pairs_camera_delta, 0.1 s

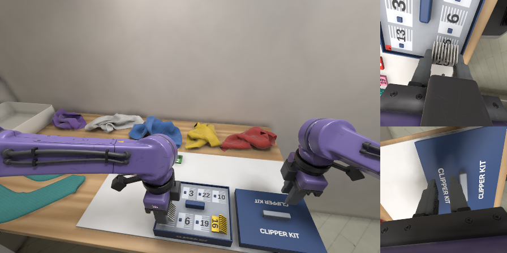R 278 191 464, 0 81 59, -13 58 -80, 23. L -68 224 446, 0 81 59, -10 59 -80, 39. Base. Camera 521, 0 -81 -59

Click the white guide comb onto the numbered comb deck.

R: position x=+0 y=+0 z=+0 | L: position x=+0 y=+2 z=-1 rotation rx=+0.1 ry=+1.1 rz=+0.8 grip=-5 | base forward=+0 left=+0 turn_left=+0.0
